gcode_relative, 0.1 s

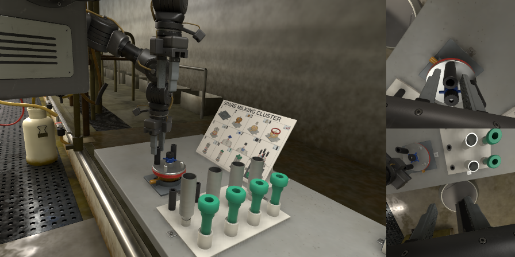R 399 -119 380, -1 0 -100, -34 -94 0, 48. L 533 19 120, 0 0 -100, 99 11 0, 35. Base. Camera -111 -530 460, 81 51 -29, 55 -83 7

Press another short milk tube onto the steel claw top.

T1 G91 G1 X4.7 Y-3.3 Z-15.0 A0.0 B0.1 C-4.1 S34.8
T2 G91 G1 X-1.2 Y6.6 Z18.7
